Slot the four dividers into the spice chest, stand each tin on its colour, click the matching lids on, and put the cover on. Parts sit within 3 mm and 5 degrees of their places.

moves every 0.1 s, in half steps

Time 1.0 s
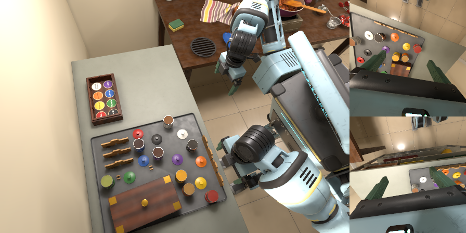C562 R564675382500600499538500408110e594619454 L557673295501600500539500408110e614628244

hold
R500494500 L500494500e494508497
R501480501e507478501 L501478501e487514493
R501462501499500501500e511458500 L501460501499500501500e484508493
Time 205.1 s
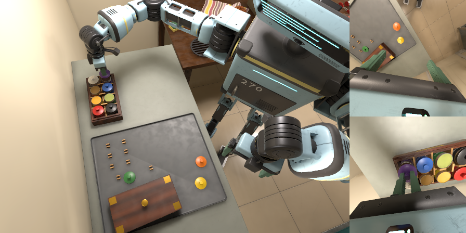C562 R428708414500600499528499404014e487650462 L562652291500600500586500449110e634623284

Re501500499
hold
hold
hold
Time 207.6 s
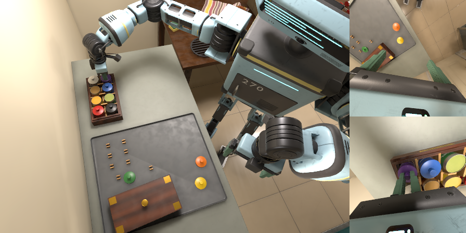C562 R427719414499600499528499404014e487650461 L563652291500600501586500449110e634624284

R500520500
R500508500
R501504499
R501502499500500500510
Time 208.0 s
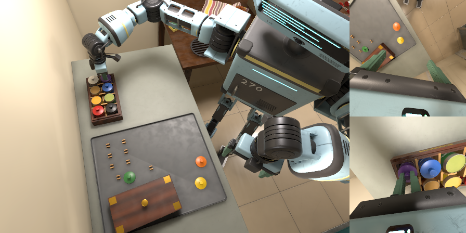C562 R427719414500600499528499404014e487650461 L562652290500600501586500449110e634624284

R501502499500500500507
hold
hold
R500498500
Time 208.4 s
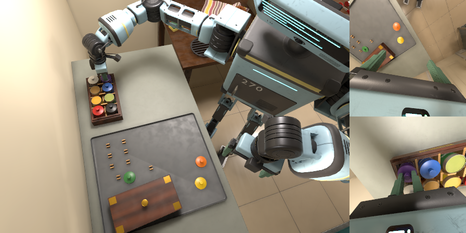C562 R427719414500600499528499404021e487650461 L562652291500600500586500449110e634623284

R500476500
R501450496
R509440473500502500500
R515446446500506500507
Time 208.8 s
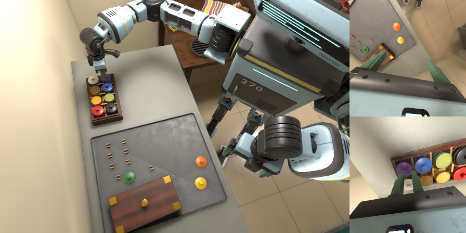C562 R428708410500600499527499404021e487649462 L562652291500600500586500449110e634623284

R523464420500508500500
R528480406501508499500
R529492401501508499500
R529498399500508500500e474486440
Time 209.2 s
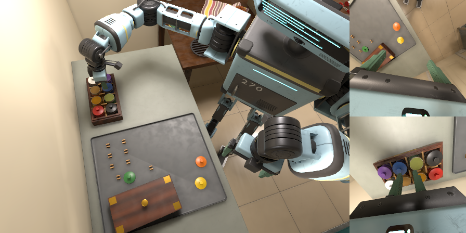C562 R434704390500600500521499402028e482648452 L562652290500600501586500449110e634623284

R529500399500508500500
R529498399500508500500
R531504400500510500500
R529502401500510500500
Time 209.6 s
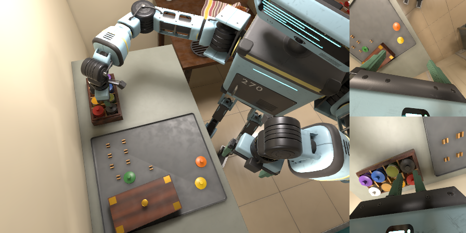C562 R440704368500600500514500401028e478645438 L562652290500600501586500449110e634623284

R531502400500508500500
R531504400500508500500e493486417
R528508409500508500500e498490424
R524510421
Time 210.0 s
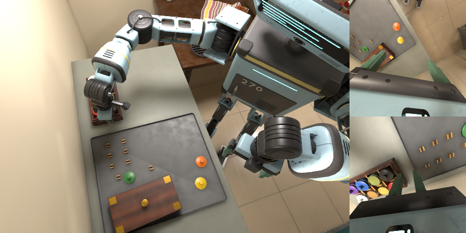C562 R446705350500600500508500400028e476643420 L562652290500600501586500449110e634623284

R518516440499502499500
R510518460
R505514483
R503506494
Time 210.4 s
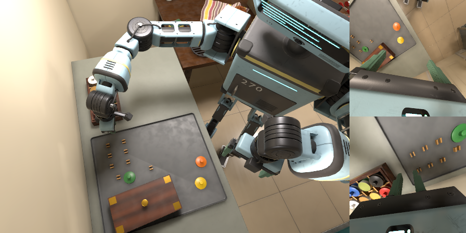C562 R448708340501600500507500400028e477645412 L562652291500600501586500449110e634623284

hold
hold
B502501505
B506505519
B512510538
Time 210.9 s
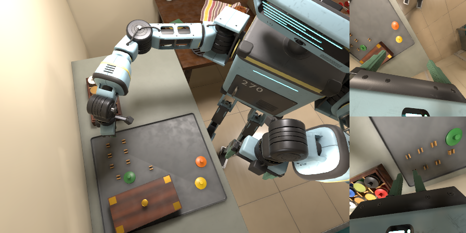C562 R451708333501600499511499401028e476645407 L566652287500600500588500452110e636623283

R503500494501500501500 B517514551
B519515555
B517514550
B512510537
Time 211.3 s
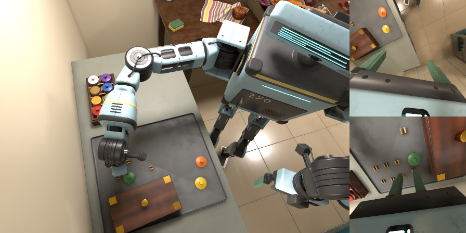C562 R465708297500600500526500404028e478645376 L585652269500600501594500466110e655623278

B505505517
hold
hold
hold
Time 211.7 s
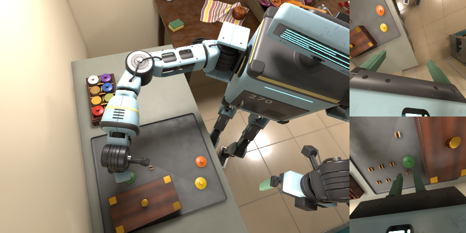C562 R466708295500600500528500404028e479645370 L587652269500600501595500467110e659623277

hold
hold
hold
hold
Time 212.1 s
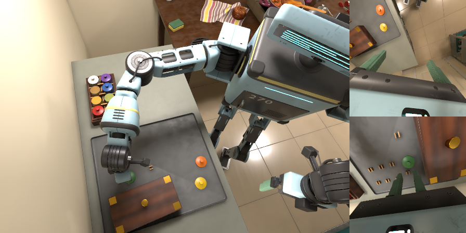C562 R466708295500600500528500404028e479645370 L587652269500600501595500468110e659623277

R501542499
R503580497
R503580497
R500548497
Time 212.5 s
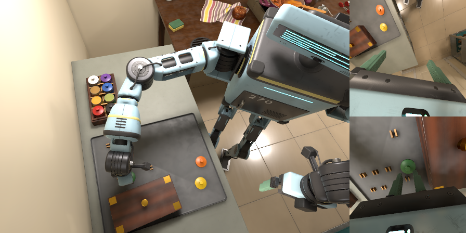C562 R467722294500600500528500404028e480649368 L587652269500600501595500468110e659624277

R500524500
hold
hold
hold
R500514497
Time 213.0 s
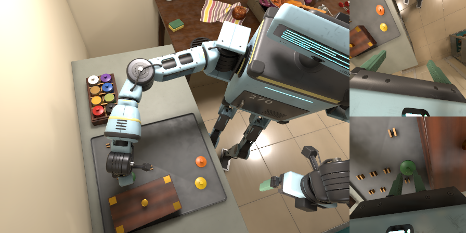C562 R467724294500600500528500404028e480651368 L587652269500600501595500468110e659623277

R500528497
R500540500
R500542500
R501532501
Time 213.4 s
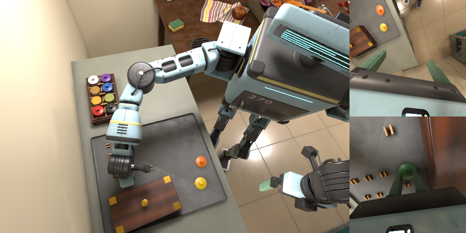C562 R467731294500600500528500404028e481654366 L587652269500600501595500468110e659623277

R500516500500500500472
R500508500
hold
hold
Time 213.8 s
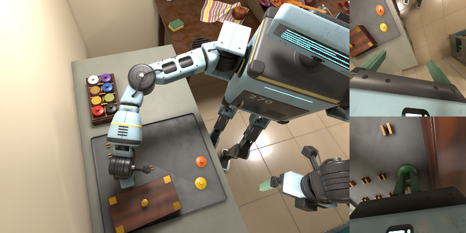C562 R467733294500600500528500404014e481655366 L587652269500600501595500468110e659623277

R500476500
R500448503
R496420507
R494410521e488458533
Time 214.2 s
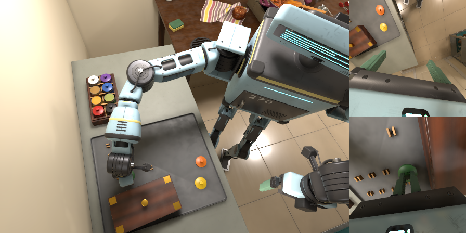C562 R466724294500600500528500404014e480651368 L587652269500600501595500468110e659623277

R484410543500500500500
R477426566
R469448586
R464466597500500500500
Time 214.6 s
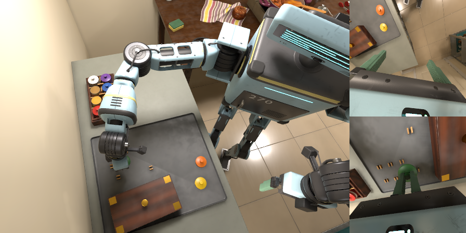C562 R462707308500600500528500404014e476645383 L587652269500600501595500468110e659624277

R464484603
R462494605
R462500605
R462500605
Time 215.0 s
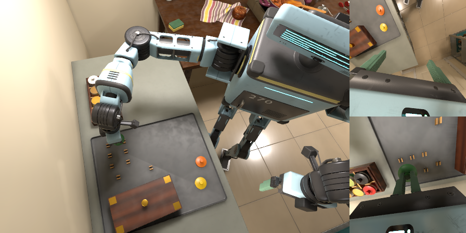C562 R454705330500600499528499404014e476647404 L587652269500600501595500468110e659624277

R462500605
R462500605
R462500607500500500500
R464500603
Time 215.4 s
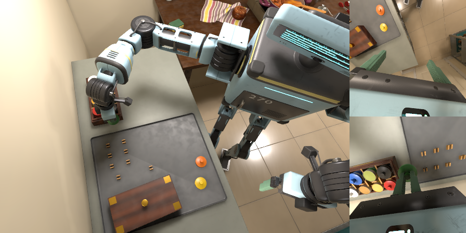C562 R446705353500600499528499404014e480650423 L587652269500600501595500468110e659624277

R462500605e526520568
R464502603e527520559
R466506594e527518553
R469510583
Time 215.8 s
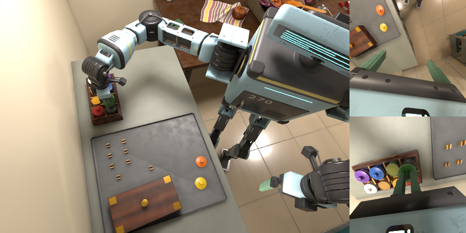C562 R438706375500600499528499404014e486654436 L587652269500600501595500468110e659623277

R478518562
R486522544
R492512520
hold
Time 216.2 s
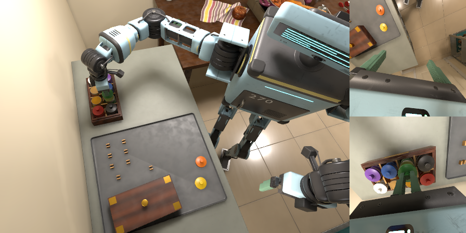C562 R435709385500600499528499404014e489655441 L587652269500600501595500468110e659623277

R500500500
hold
R500502500
R501520501
R503538503
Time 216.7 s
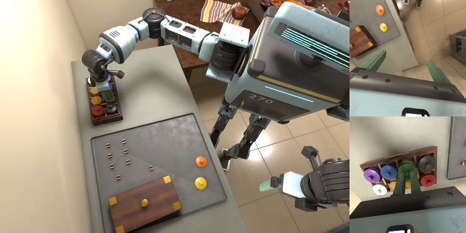C562 R435712385500600499528499404014e489655441 L587652269500600501595500468110e659623277

R501538501
R500528500
R500520500
R500514500e501506501
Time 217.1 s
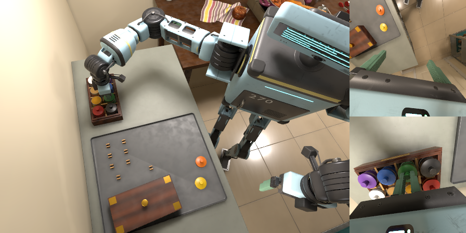C562 R435718386500600499528499404014e489655441 L587652269500600501595500468110e659623277

R500506500e501506501
R500504500e501502501
Re501500501
hold
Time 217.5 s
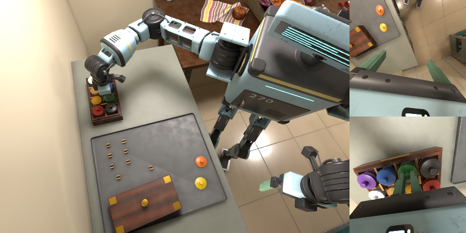C562 R435718385500600499528499404014e489655441 L588652269500600501595500468110e659623278

hold
R500512500
R500520500
R500528500
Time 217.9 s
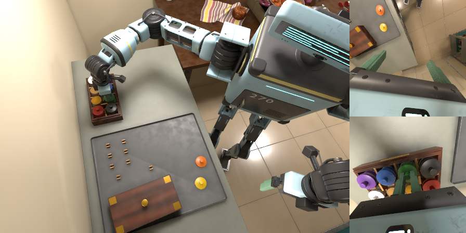C562 R435719385499600499528499404014e489655441 L588652269500600501595500468110e659623278

R500534500
R501534501
hold
R501534501500500497500
hold
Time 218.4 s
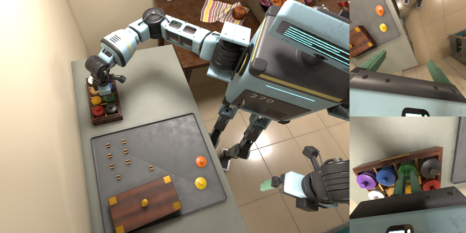C562 R435719385499600499528499404014e488655440 L588652269500600501595500468110e659623278

R501532501
R501520501
R501508501
R500504500
R500502500499500499510
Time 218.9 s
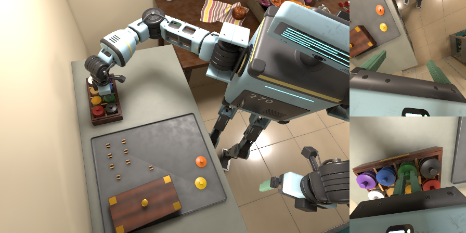C562 R435719385500600499528499404014e489655441 L587652269500600501595500468110e659623278

R500502500500500500507
hold
hold
R500498500
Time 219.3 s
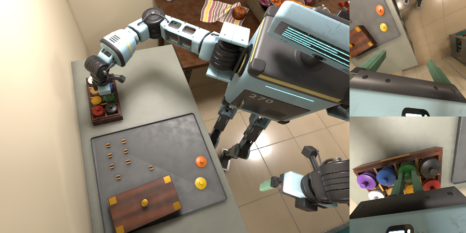C562 R435719386500600499528499404021e489655441 L588652269500600501595500468110e659623278

R500476500e503504503
R504452496e501504501
R530450479e506500508
R560462460500500500507e504498507
